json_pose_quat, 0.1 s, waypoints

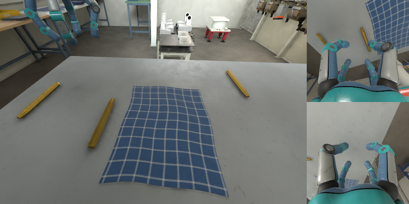R 272 -436 993, 1 1 -100, -83 56 0, 58, tips 0 -37 123, 34 0 123, 0 34 123, -34 0 123. L 417 203 1094, 0 0 -100, 40 -92 0, 60, tips 0 38 123, 35 0 123, 0 -35 123, -35 0 123. Base. Head 6 45. Camera 157 8 1168, 70 7 -71, 10 -99 0
{"right": {"position": [0.272, -0.436, 0.993], "rotation": [0.007, -0.468, 0.883, 0.002], "gripper": 0.058, "thumb": [0.000, -0.037, 0.123], "index": [0.034, 0.000, 0.123], "middle": [0.000, 0.034, 0.123], "ring": [-0.034, 0.000, 0.123]}, "left": {"position": [0.417, 0.203, 1.094], "rotation": [0.002, 0.979, 0.202, -0.002], "gripper": 0.060, "thumb": [0.000, 0.038, 0.123], "index": [0.035, 0.000, 0.123], "middle": [0.000, -0.035, 0.123], "ring": [-0.035, 0.000, 0.123]}, "base": [0.000, 0.000, 0.000], "head": [0.105, 0.784]}

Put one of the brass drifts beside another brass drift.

{"right": {"position": [0.301, -0.423, 0.983], "rotation": [0.005, -0.540, 0.842, -0.002], "gripper": 0.052, "thumb": [0.000, -0.033, 0.123], "index": [0.028, 0.000, 0.122], "middle": [0.000, 0.028, 0.122], "ring": [-0.028, 0.000, 0.122]}, "left": {"position": [0.423, 0.244, 1.064], "rotation": [0.002, 0.975, 0.221, -0.002], "gripper": 0.045, "thumb": [0.000, 0.035, 0.122], "index": [0.031, 0.000, 0.122], "middle": [0.000, -0.031, 0.122], "ring": [-0.031, 0.000, 0.122]}, "head": [0.095, 0.784]}
